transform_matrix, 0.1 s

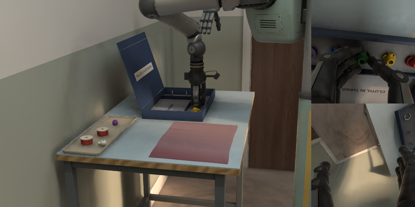R 514 -319 298, 0 0 -100, 0 100 0, 126, tips 0 -75 145, 23 74 147, 0 74 147, -23 74 147. L 376 69 32, -1 0 -100, -38 93 0, 18, tips 0 17 144, 23 -13 146, 0 -19 147, -23 -9 144. Base. Camera -499 1568 535, 57 -78 -28, -81 -58 -4
right matrix: -1.000 0.000 -0.002 0.514 0.000 1.000 0.002 -0.319 0.002 0.002 -1.000 0.298; gripper: 0.126; thumb: 0.000 -0.075 0.145; index: 0.023 0.074 0.147; middle: 0.000 0.074 0.147; ring: -0.023 0.074 0.147
left matrix: -0.927 -0.375 -0.010 0.376 -0.375 0.927 0.001 0.069 0.009 0.005 -1.000 0.032; gripper: 0.018; thumb: 0.000 0.017 0.144; index: 0.023 -0.013 0.146; middle: 0.000 -0.019 0.147; ring: -0.023 -0.009 0.144
base: 0.000 0.000 0.000

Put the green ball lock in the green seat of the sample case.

right matrix: -1.000 0.000 -0.002 0.514 0.000 1.000 0.001 -0.319 0.002 0.001 -1.000 0.298
left matrix: -0.927 -0.376 -0.009 0.376 -0.376 0.927 -0.001 0.068 0.009 0.003 -1.000 0.032; gripper: 0.020; thumb: 0.000 0.018 0.144; index: 0.023 -0.014 0.146; middle: 0.000 -0.020 0.147; ring: -0.023 -0.011 0.144
